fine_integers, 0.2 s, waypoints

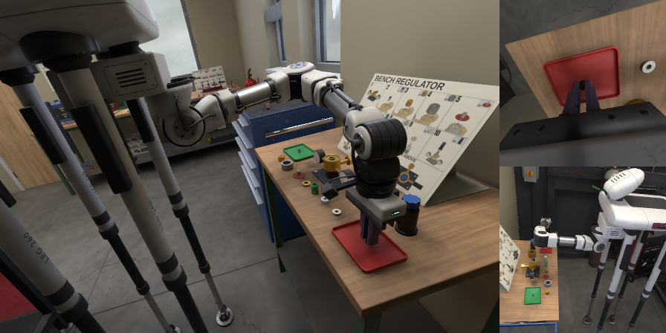R 579 -315 881, -1 1 -100, 1 100 1, 11. Base. Camera 309 -633 1282, 12 88 -46, 96 -22 -17
57860,-31516,88133,-123,-31365,-88,1070,0,0,0

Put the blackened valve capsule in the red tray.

57858,-31513,87333,-126,-31381,-53,45,-21,-1,-2
